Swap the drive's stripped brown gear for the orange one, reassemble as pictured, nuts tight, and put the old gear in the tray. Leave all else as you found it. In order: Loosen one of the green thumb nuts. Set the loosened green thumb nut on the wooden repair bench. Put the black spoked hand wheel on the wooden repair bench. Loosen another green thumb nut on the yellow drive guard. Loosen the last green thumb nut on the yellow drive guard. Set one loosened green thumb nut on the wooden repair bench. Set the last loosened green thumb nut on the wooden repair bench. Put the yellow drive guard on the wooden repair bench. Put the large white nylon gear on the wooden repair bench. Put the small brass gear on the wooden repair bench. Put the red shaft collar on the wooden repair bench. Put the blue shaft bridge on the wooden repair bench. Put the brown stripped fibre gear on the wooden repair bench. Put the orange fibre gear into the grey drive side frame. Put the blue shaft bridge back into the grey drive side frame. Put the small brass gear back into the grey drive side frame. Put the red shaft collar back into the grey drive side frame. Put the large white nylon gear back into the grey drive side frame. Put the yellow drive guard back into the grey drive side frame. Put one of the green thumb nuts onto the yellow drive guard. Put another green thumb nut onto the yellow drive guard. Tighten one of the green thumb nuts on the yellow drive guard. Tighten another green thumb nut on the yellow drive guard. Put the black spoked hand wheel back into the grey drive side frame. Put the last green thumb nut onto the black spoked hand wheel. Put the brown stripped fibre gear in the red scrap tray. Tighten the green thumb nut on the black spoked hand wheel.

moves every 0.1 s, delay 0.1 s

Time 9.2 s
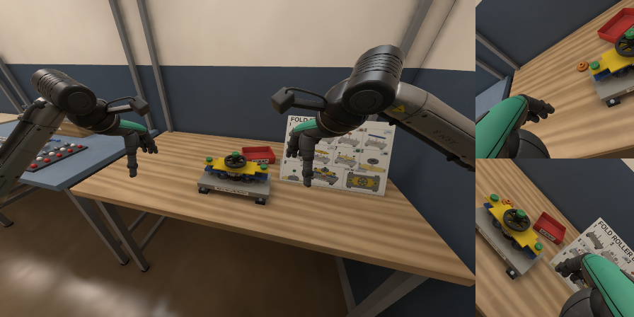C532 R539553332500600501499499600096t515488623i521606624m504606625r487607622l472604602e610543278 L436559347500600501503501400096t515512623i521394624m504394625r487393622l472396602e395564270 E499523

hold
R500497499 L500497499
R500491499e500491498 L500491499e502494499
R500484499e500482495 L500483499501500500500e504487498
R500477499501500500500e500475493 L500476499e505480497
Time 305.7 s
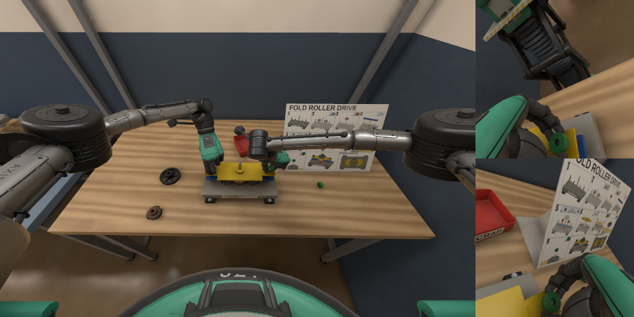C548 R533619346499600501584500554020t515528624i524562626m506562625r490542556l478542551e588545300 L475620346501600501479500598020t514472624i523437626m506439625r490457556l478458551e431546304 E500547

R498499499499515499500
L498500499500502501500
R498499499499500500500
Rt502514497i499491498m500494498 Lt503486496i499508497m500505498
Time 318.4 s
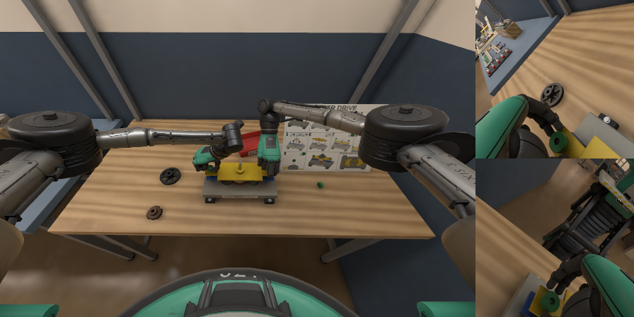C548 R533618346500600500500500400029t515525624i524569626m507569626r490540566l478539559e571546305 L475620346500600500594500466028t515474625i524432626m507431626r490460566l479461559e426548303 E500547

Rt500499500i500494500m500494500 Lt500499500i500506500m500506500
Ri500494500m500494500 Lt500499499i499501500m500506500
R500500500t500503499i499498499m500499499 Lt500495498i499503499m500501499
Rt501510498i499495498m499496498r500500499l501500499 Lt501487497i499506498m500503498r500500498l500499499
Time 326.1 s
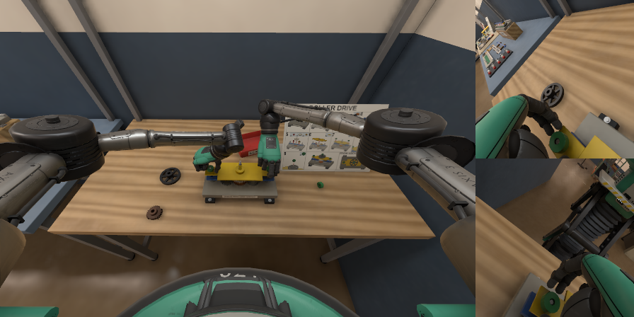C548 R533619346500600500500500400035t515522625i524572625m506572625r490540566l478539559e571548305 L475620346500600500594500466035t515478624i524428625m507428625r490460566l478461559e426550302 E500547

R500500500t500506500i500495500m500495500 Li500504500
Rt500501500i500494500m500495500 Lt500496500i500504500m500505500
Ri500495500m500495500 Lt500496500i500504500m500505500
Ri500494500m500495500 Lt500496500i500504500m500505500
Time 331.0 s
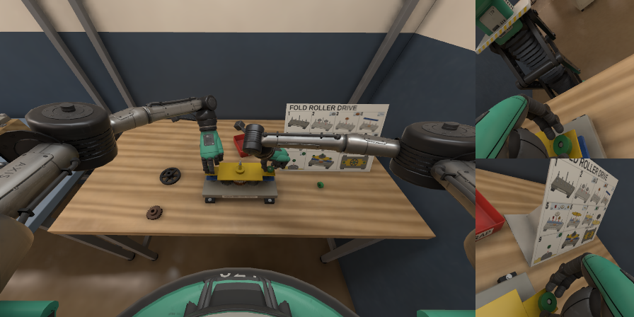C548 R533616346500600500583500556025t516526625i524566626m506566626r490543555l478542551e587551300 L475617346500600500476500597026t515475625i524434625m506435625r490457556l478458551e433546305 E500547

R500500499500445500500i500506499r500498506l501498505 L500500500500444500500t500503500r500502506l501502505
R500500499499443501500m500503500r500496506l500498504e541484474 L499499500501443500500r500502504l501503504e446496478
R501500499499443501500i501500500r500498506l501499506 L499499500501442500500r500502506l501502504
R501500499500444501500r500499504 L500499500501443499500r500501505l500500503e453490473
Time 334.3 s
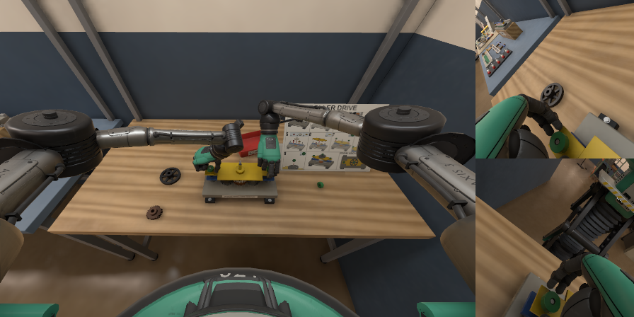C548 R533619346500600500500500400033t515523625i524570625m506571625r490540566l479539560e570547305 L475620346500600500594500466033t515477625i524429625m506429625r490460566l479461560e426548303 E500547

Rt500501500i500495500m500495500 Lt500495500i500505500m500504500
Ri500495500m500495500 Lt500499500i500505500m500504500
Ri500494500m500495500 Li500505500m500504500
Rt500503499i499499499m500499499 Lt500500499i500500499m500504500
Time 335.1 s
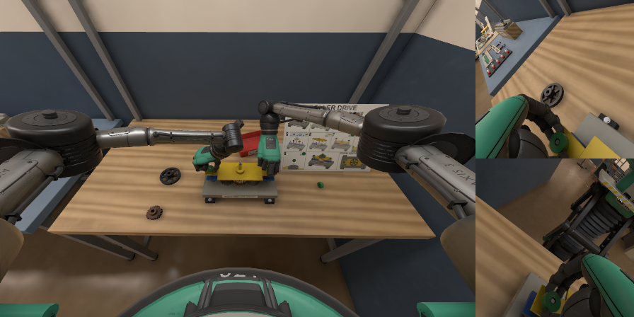C548 R533619346500600500500500400020t515528624i524563625m506563625r490540564l478539558e570547305 L474620346500600500594500466022t515473624i524436625m506437625r490460566l478461559e426548303 E500547

Rt503533486m499485493r500500497 Lt502476492i498512496m500509496r500500497
R500499499501513500500i496484494r500500497l501500498 L500500500500513500500t503475492i498513496m499510496r500500497l501499498e493492499
R500500499501534500500r500500497l500500498e525499494 L500500500500533500500l501500498
R500500499500549500500 L500500500500547500500t504474491i498514496r500500497l500500498
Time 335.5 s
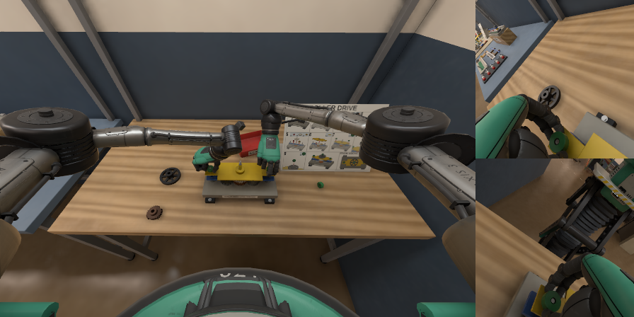C548 R533619346500600500487501401019t514529624i525562625m506563625r490540561l479540555e571547305 L475620346500600500589500454019t514471624i524436625m506438624r490460562l479460556e425547303 E500547

R499500499500554500500t505533486r500501497l500500498 L500500500500552500500i498515495r500500497l500500498
R499500499500552501500e548499481 L500500500500553500500t504471489i497517494m500512495l500500498e462483483
R500500499501548501500t506534486l500501498 L500501500500552499500t505468487i497518493m500513494r500499497l500499498
R500500499500543501500r499501498 L500501500499550499500t505467486i497519493m500514494l500499498e468486480
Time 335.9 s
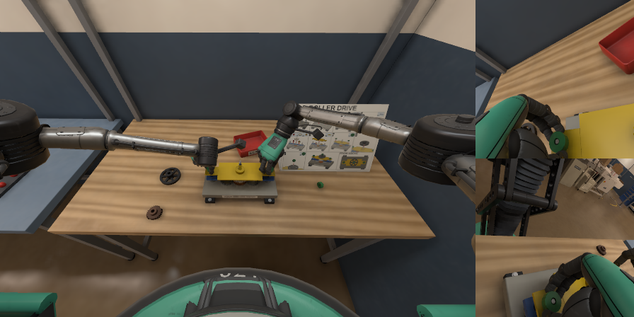C548 R533619346501600500423500436019t514529624i524562625m506563624r491541558l479540553e588547300 L475620346499600500534501406019t514471624i524436625m505438625r490460559l479460553e411540298 E500547

R500500500500540500500 L500501500499546500500i497519493
R500500500500539500500e529492480 L500501499500543500500r499499499l500499499
R500500499501537500500r500502499l500501499 L500501499499540499500
R500500499501534501500 L500501499499538499500
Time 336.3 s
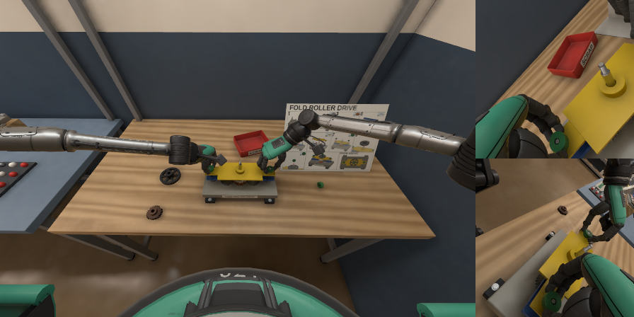C548 R533619346501600499401501489019t513529624i524562625m506563624r490541556l478541552e603545291 L474620347499600501469500405018t515470624i524436625m505439624r490459557l478459552e400534290 E500547

R500500500501531501500 L500502498499535499500r500498499l500500499e496493496
R500500500501529500500t509533486e511485492 L501502498499532500500e500495498
R501500500500526499500 L501502498499528500500
R501500500500524500500 L501501498499526500500e502501502
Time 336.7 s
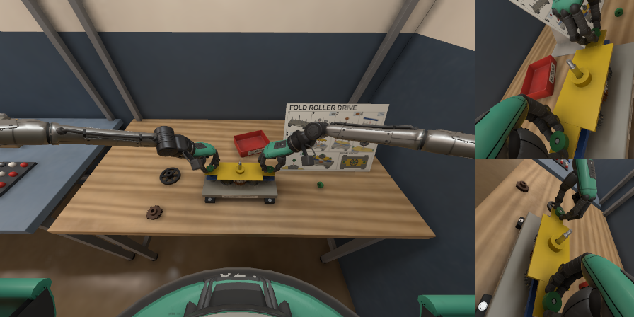C548 R533619346500600500405500533018t512529624i524561625m506563625r490543556l478542551e610540286 L474620347500600501428500431018t516470624i524435626m505439625r490457556l478459551e397530288 E500547

R501500500500524500500 L501501498499527500500
R501500500500526500500t510533486m499484493 L501501497499528500500t502467486i497521492m501512494
R501500500500526499500 L501501497498528500500
R501500500500525499500 L501501496498528500500t499468486
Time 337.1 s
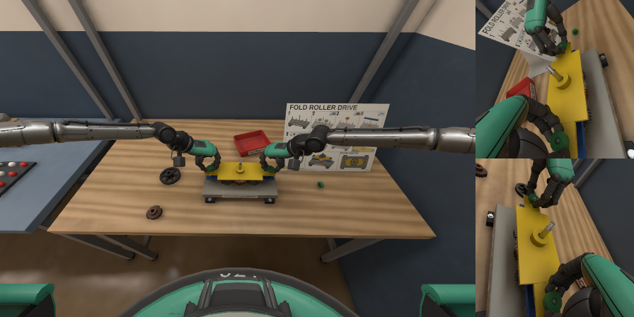C548 R533619346500600500422500563018t511529623i524561625m506564625r490543556l478542551e611534285 L474620347500600502407501462018t519470624i524435626m505439624r490457556l478459551e397534288 E500547

R501500500500524500500t512533486i497484494 L501501496499527500500
R501500500500523500500 L501501496499526500500t496468486
R501500500500515500500t515533486 L501501495498524500500
R501500500500507500500 L501501495498522500500t494468487m500511495
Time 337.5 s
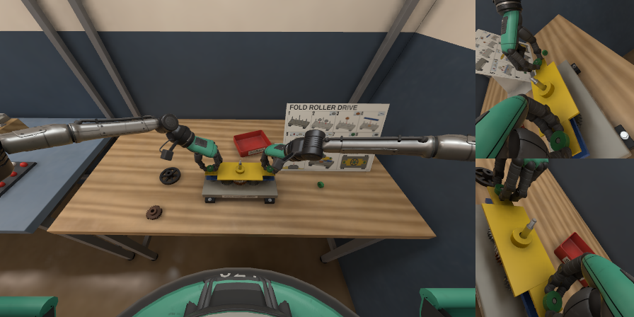C548 R532619346500600500446500584017t509530623i525561625m505564625r490543556l478542551e612537284 L474620347500600502400500498018t521470624i523435626m506439624r490457556l478459551e400541289 E500547

L501500496498515501500e510502506
R501499500500501499500 Lt492468486e506499504
Rt517533486m500483492 L500500496499503500500
hold
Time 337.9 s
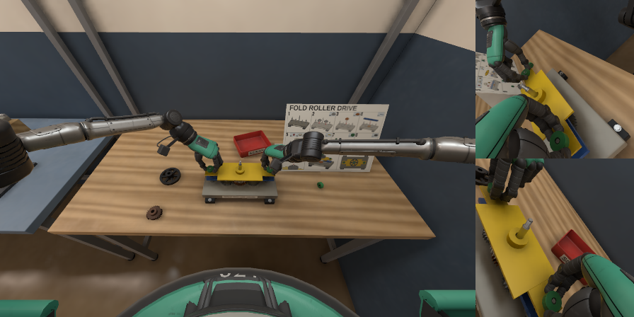C548 R533619346500600500448500585018t512529624i525561625m505563625r490543556l478542551e612537284 L475620347500600501401500515018t520470624i524436626m506439624r490457556l478459551e403543292 E500547

hold
Rt512528489i496487495m500487494 Lt496475490i498517494m500510495
Rt504511497i498495498m500495498 Lt497490497i499507498m500504498
Rt499500500i500501500m500501500 Lt500501500i500499500m500499500
Rt500499500
Rt500498500i500501500m500501500 Lt499502500i500498500m500498500
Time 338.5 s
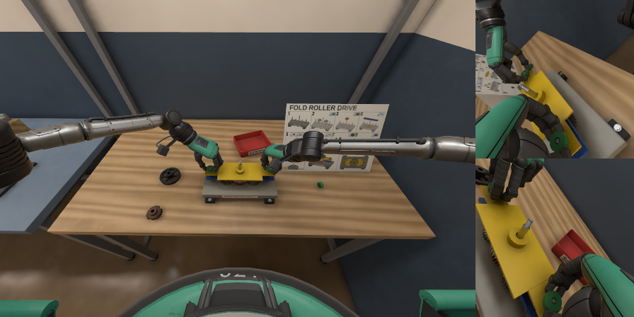C548 R533619346500600500448500585021t512528624i525563625m505565625r490543556l478542551e612537284 L474620347501600501401500515021t520471624i524434626m505437625r490457556l478459551e403544292 E500547

Rt501498500i500502500m500502500 Lt499502500i500498500m500498500
Rt501495500i500506500m500505500r500499501l500500501 L501501497t499505500i500495500m500495500r500500501l500500501
Rt502492500i500511500m500509500r500498504l500498504 Lt497509500i500490500m501489500r500502504l500501504
Rt502494500i499510500m500506500l500499503 Lt497507500i500488500m501488500r500501503l501503504
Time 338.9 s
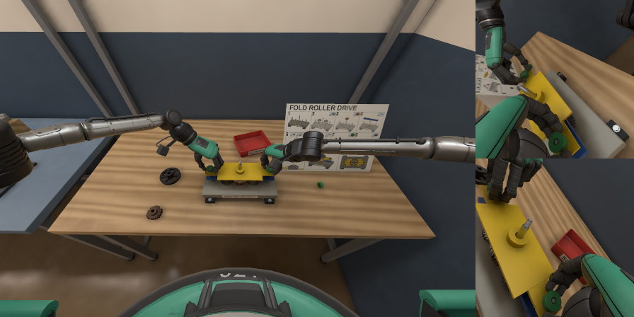C548 R533619346500600500448500586028t512524624i525567625m505569625r490543556l478542551e612537284 L475620347501600501401500516027t519475624i523432625m505433625r490457556l478459551e403544292 E500547

R500500500i499505500m501503500r500499506l501498505 Lt497505500i500489499m501494500r500502506l501502505
Rt501500500l501500503 Lt498501500i500493499l500500503
Ri499499500l500500503 Lr500500504l500500503
R500499500r500500502l500500502 L500499500t499500500i500502501r500500502l500500503
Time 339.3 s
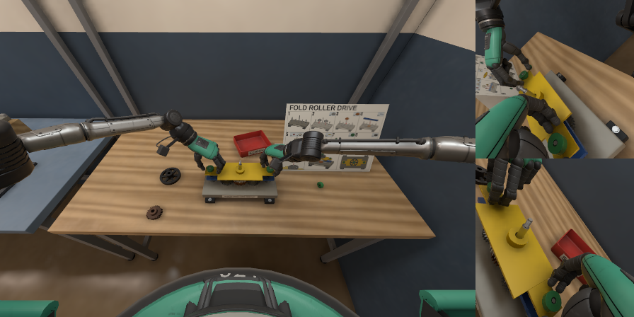C548 R533619346500600500448500586039t514520624i524574625m506573625r490541562l478540556e612537284 L475620346501600500401501516044t516481624i524420625m506425625r490459563l478461557e404544292 E500547

R500493500r500500502 L500492500500499501500t499500500i500506501m500501501r500500502l501501502
R501485499501501499500r500500502 L498484500500498501500r500500502l501500502
R506480499503502494500r500500502l501500501e502488498 L491479502500492500500r500500502
R513480498505503489500 L480480505500485500500
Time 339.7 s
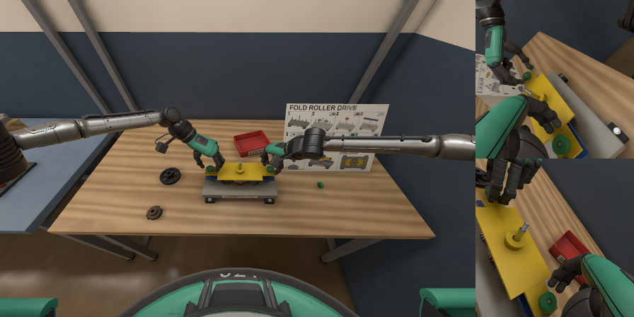C548 R533615346501600501449500586038t514520624i523573625m506573625r490541565l478540558e612536283 L474616346500600500401500514041t515481624i524425625m507425626r490459565l479461559e403542292 E500547

R525486497506504486500r500499501 L467488508500481500500r500501501
R536497495506505484500l500499501 L456499511500479500500e478494480
R541506495506505484500 L453513512500478500500e480499479
R542512496507505484500 L453523512500477500500e484504482
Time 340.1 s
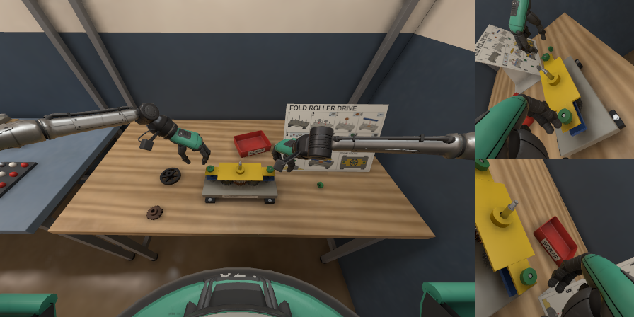C548 R546611345522597509455502589038t514520624i523573625m506573625r490540566l479539559e615533280 L459613350500600500401500485040t515481624i524425625m507426626r490460566l479461560e394539285 E500547

R543516496507505483500 L455529511500477500500
R542518496507505483500 L456530511500477500500
R542517495507505483500e503505495 L459528510500479500500
R541517495507505483500e503508495 L463525508500481501500
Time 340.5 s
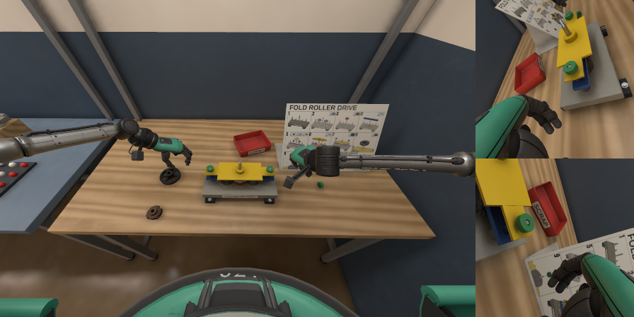C548 R565617344545588516462502593038t514520624i523573625m506573625r490540566l479539560e618536275 L440625355500600500411500454040t515481624i524425625m507426626r490460566l479461560e388541278 E500547

R538516496506505484500e504514493 L468522508501483501500
R536516496506505486500 L473519507501486500500
R532513497506504487500 L478515506500488500500
R528512497505503489500 L482512505500490500500
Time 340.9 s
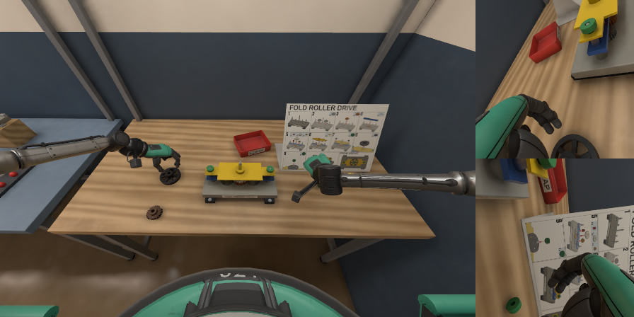C548 R581624342564575519470501595038t514520624i523573625m506573625r490540566l479539560e620540273 L427634358500600500424500435040t515481624i524425625m507426626r490460566l479461560e387544275 E500547

R523510498503503490500e501511496 L489508503
R518508498503502492500 L495503501501498501500
R511505499
R505502499
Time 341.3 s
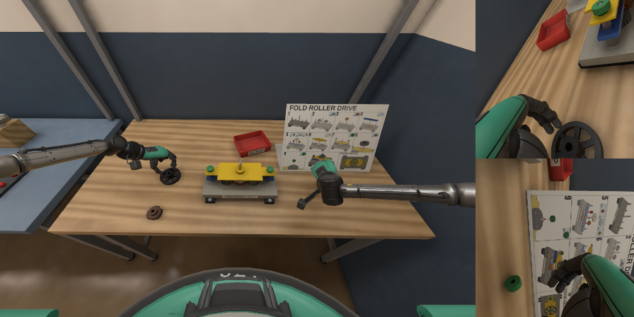C548 R591628341573565520473500596038t514520624i523573625m506573625r490540566l479539560e620545271 L423637359500600500429500429040t515481624i524425625m507426626r490460566l479461560e387546274 E500547

hold
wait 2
Rt501497501i500504501m500497499
Rt501488502i498514502m499484489
Rt500477501i495525501m499473471
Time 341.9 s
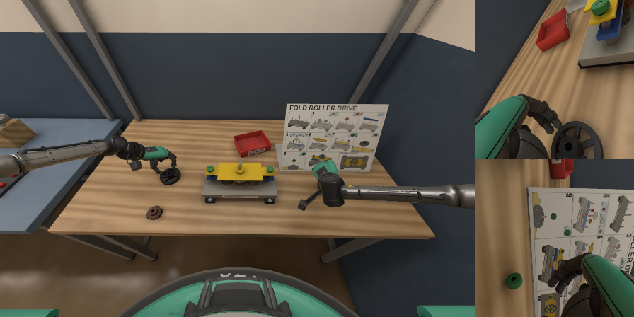C548 R591628341574565521473500596039t514520624i523574625m506573625r490540566l479539560e620545271 L423637359500600500429500429040t515481624i524425625m507426626r490460566l479461560e387546274 E500547

Rt500473499i494527498m499476460
Rt500478497i493518496m501486465
Ri496508497
Rm501498492
